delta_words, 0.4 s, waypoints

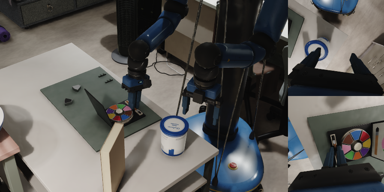R -34 974 1210, -9 98 -18, -79 -18 -59, 11. L 186 837 991, 0 100 0, 87 0 -50, 94. Base. Camera 1004, 0 61 79, 100 -1 0

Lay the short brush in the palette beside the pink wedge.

R up 4 away 1 open 1 B500500500
